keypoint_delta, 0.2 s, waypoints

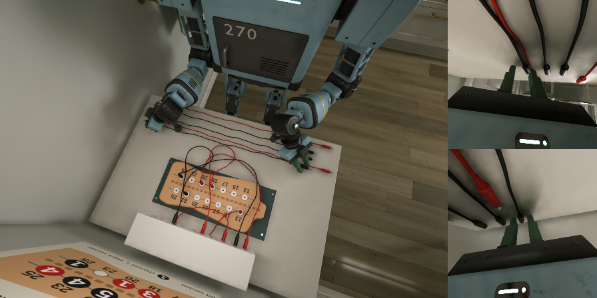R -356 817 415, -65 74 17, -25 1 -97, 22. L 265 815 208, 44 74 -50, 76 -1 65, 29. Base. Camera 836, -4 94 33, 100 5 0

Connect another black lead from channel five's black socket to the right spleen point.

R499504500502502500502502500 L495506496501501501501500501 B500500500
